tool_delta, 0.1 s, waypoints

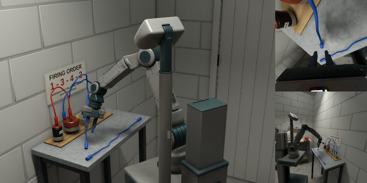R -267 755 1547, -24 92 -30, 90 33 29, 25. Base. Camera 850, -1 33 94, 100 2 0

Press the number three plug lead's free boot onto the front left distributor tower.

R498503547500501499500 B500500500
